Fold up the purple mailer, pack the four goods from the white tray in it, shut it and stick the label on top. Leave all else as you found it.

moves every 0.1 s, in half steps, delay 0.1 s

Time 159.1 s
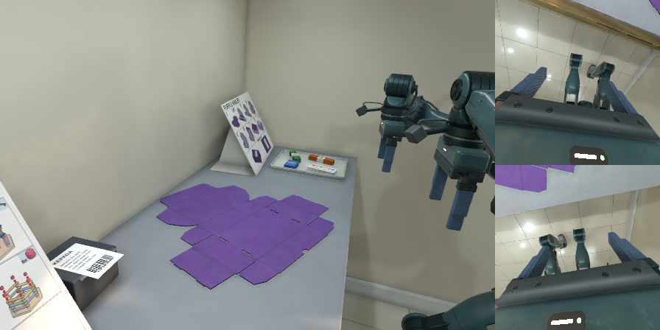C521 R604578470499600500528500596110e647550526 L596571383500600499527501596110e588542314

hold
B505502499
B516506495
B531512491
B544517488
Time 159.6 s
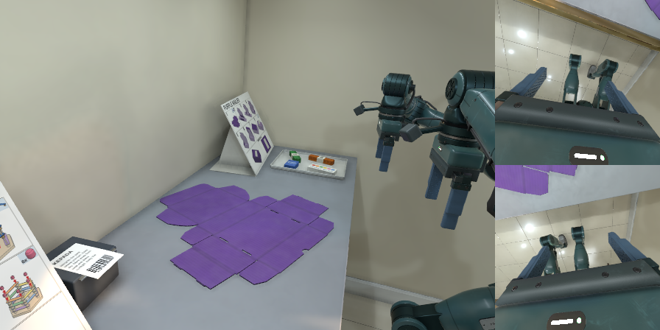C521 R599578471499600500529500596110e642550526 L589570384499600499529501596110e581542315

B551519486
B551519485
B545517487
B533513491
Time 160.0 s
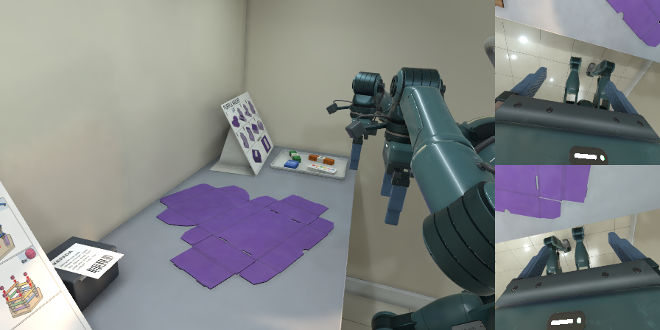C521 R581578472499600500532500595110e628550526 L568571386500600499532501595110e561542317

B517506495
hold
hold
hold
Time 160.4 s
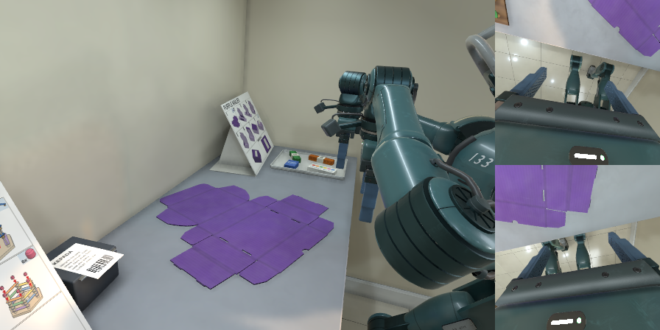C521 R575578473499600500534500594110e621550526 L561571387500600499533501594110e550542318

hold
hold
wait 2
L503502501501498497500
L511502503503496492500
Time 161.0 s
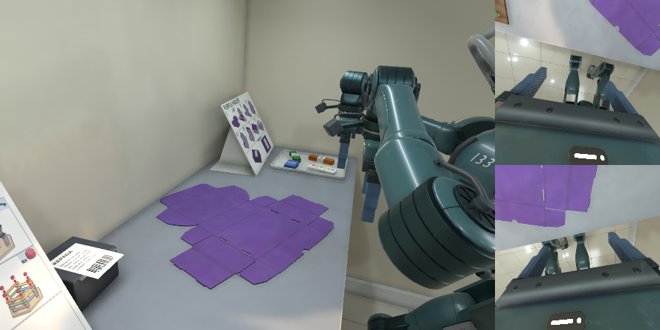C521 R575578473499600500534500594110e621550526 L561571387500600499533501594110e550542318

L516504505502492487500
L523504506504490482500e503500494
L530504509504486478500e504498491
L536502513505482470500e503504492
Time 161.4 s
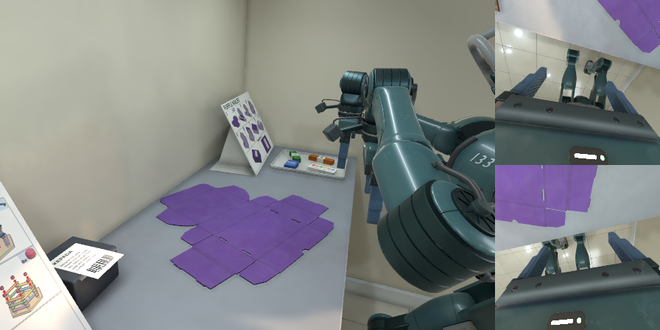C521 R575578473499600500534500594110e621550526 L565571388508600502528496596110e550543318

L541500514505478466500e503506492
L545496517504474460500e503506489
L550486521505468454500e505506488
L551478525503464449500e504510486
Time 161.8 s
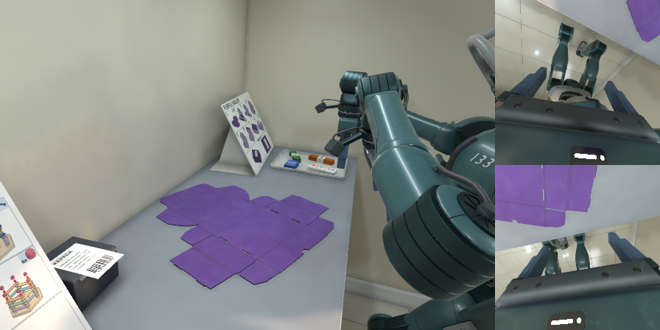C521 R575578473499600500534500594110e621550526 L573571391531595508511488599110e551544316

L551470528500460444500e506508486
L546460532498456436500e509506482
L538446539495452430500e509506482
L527434542490448426500e509508482
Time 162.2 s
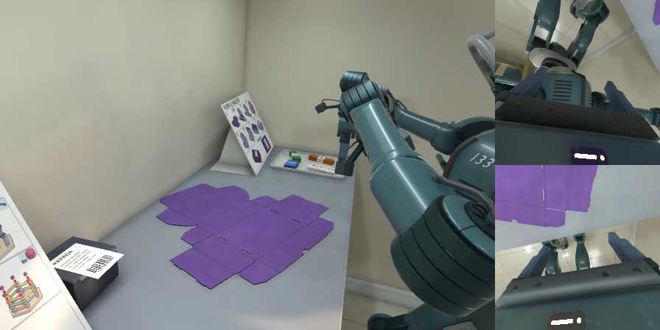C521 R575578473499600500534500594110e621550526 L584565397562575522477490597110e552545313

L511426546487446419500e509512482
L492418549484446414500e509514479
L468414551480444406500e511514478
L441414551477444401500e513510477
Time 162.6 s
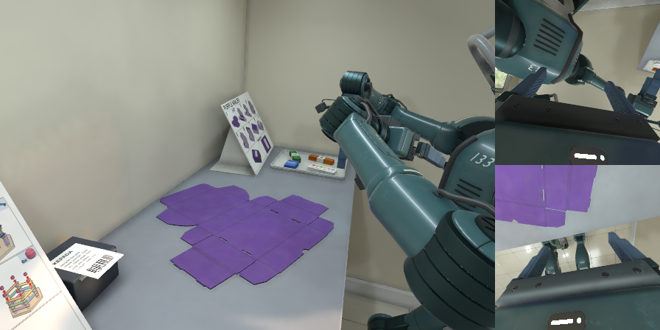C521 R575578473499600500534500594110e621550526 L586548408582530550443528577110e554547308

L412420548474446394500e513510477
L385430544474448390500e512512480
L358448539473448383500e512514480
L336472532473450381500e509512486
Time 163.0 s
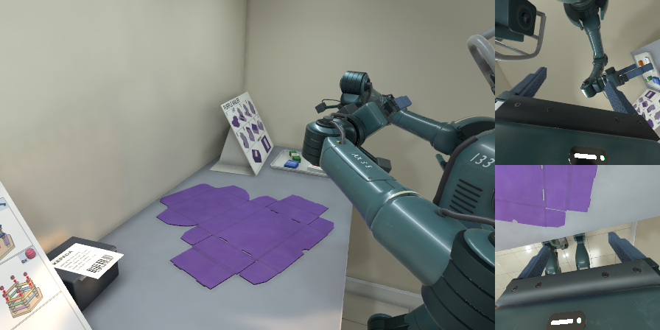C521 R575578473499600500534500594110e621550526 L569533417566489575457575550110e556549305

L320500527475452380500e506506490
L309530524477452379500e501504497
L306564523476452381500e493500508
L313600523472450386500e483492524
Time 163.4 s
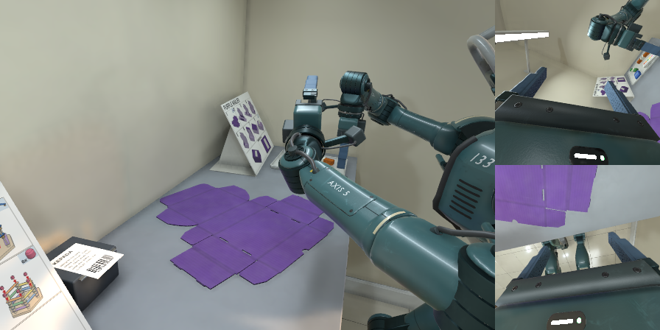C521 R575578473499600500534500594110e621550526 L532532422513468594522593529110e557550303

L331630526466450396500e477486537
L356650526460452406500e471482552
L385654522455456418500
L413646512449458429500e469478570
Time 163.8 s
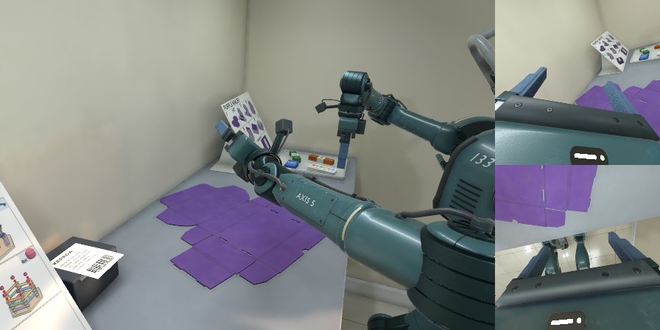C521 R575578473499600500534500594110e621550526 L496557427464500593575560529110e552547311

L433632497448462439500e474482570
L448618482449464446500e478480570
L462596470452464451500e484474569
L473576462456466455500e489476565
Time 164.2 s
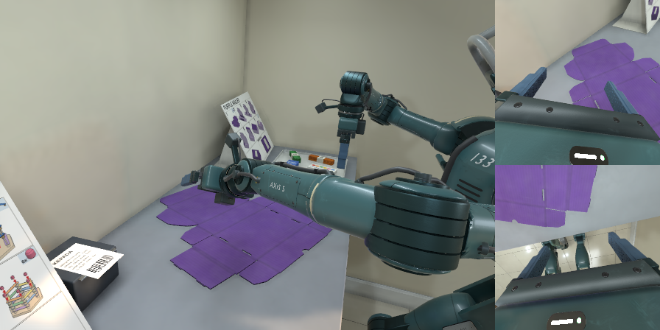C521 R575578473499600500534500594110e621550526 L481586427453550572588532536110e547543326

L483558455461468460500e492478558
L490540451463470463500
L497526452466470466500
L505516454469472467500
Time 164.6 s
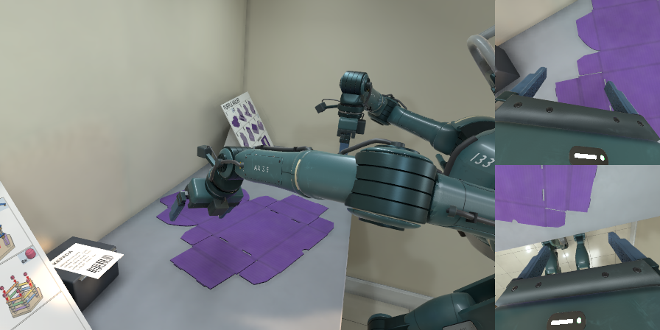C521 R575578473499600500534500594110e621550526 L477599418459581542585517550110e545539338

L509506457474474468500
L514500461478478471500
L519494467480480474500e502490533
L522490473483482475500e502488533
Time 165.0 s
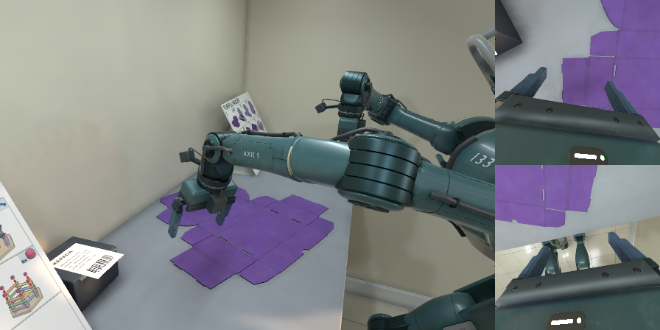C521 R575578473499600500534500594110e621550526 L478601409474595519578508563110e544538345

L520486478486484478500
L519486481487486480500
L519486485489490483500
L517486489490492485500
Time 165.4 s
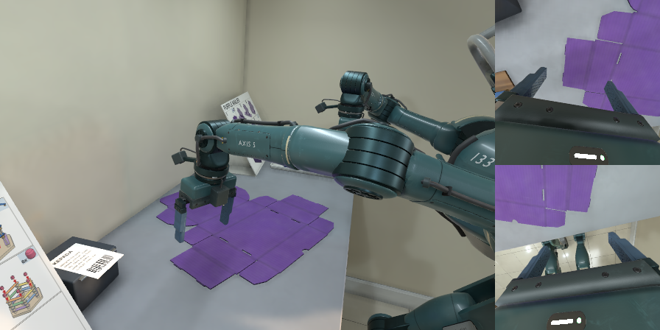C521 R575578473499600500534500594110e621550526 L483599404489599507570503571110e545536351

L516488492493492488500
L513492495494494489500
L509492495496496493500
hold
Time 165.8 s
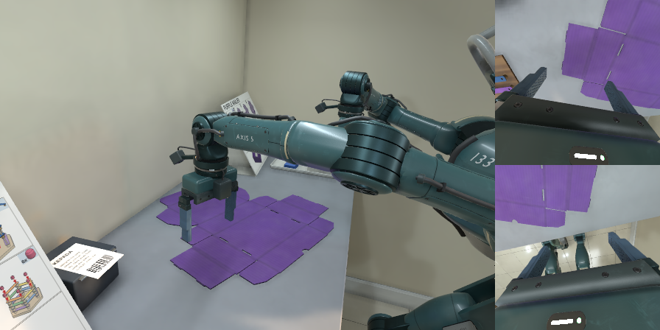C521 R575578473499600500534500594110e621550526 L486596402499600501566500575110e545536354

L502498499
hold
hold
R484510513500506500460e503498501 L492508506500500500460
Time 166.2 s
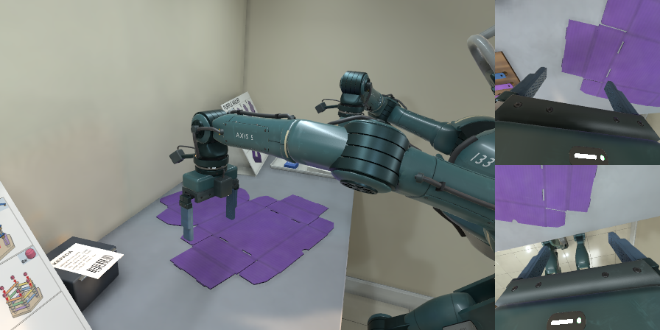C521 R575578473499600500534500594110e621550526 L487595402500600500566500575110e545536354

R465522528500514500460e508490503 L484516513500500500460
R444534543500522500460e507484501 L482530518499500498460
R433540553500526500460e499492498 L484540517500500500460
R427544559500528500460 L488552511500500500460
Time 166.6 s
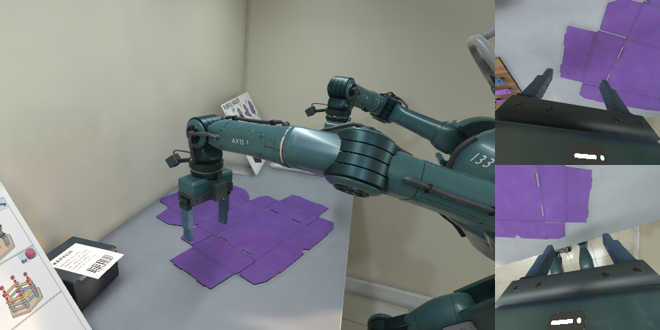C521 R566583480500600500544500590086e622548526 L484600405501600500566500575084e544540359

R424548558500530500460 L491558505500500500460
R429558553500528500460 L496560502500500500460
R437570549501524502460 L499558503501500502460
R457586534501516502460 L501550502501500502460
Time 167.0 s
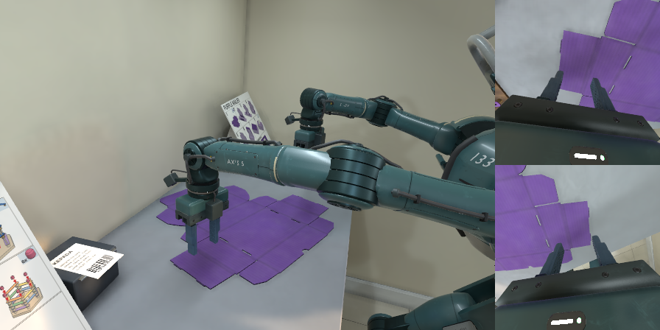C521 R551594491501600500561500579050e618551525 L483612406501600500566500575048e543547362

R476596519501510502460 L500540500500500500460
R492594506500504500464 L500528500500500500465
R498582501 L500522500
R499562498 L500518500
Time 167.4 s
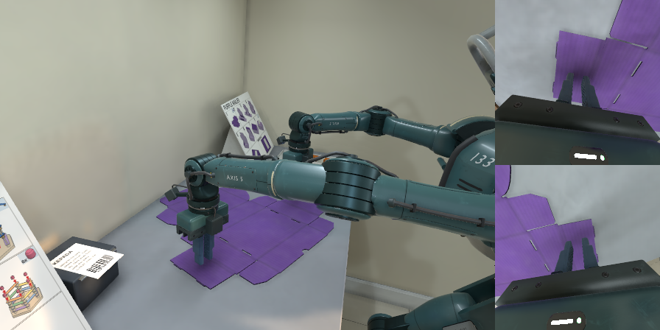C521 R547613495501600500566500575014e616559524 L483620406500600500566500575012e542551362

R499542498501500502500 L499516498
R500530500 L500516500
R502522499 L500512500
R500514500 L500512500
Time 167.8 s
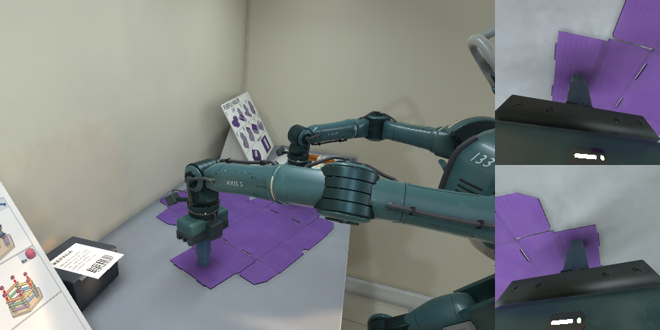C521 R547621495500600500566500575000e616563524 L483622406500600500566500575000e542553362

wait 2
R500514500 L500514500499502498500
R500516500 L504516498
R504516500499494498500 L519518490499498498500
R512516501499488498500 L541518479499492498500
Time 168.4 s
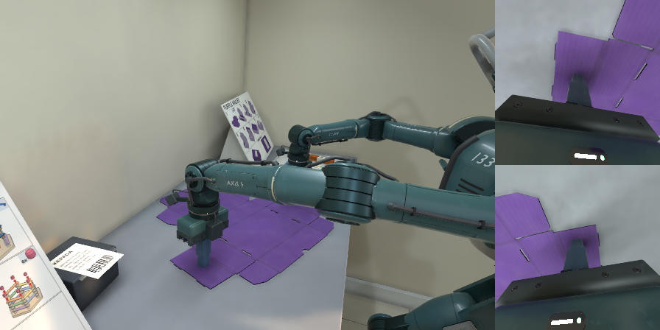C521 R547621495499600500566500575000e616564524 L483622406499600500566500575000e542553362

R518516500501484497500 L561518470498488496500
R521516498501482497500 L572518465498486496500
R521516498501482497500 L575518463498484496500
R521516498500482496500 L578518464498484496500
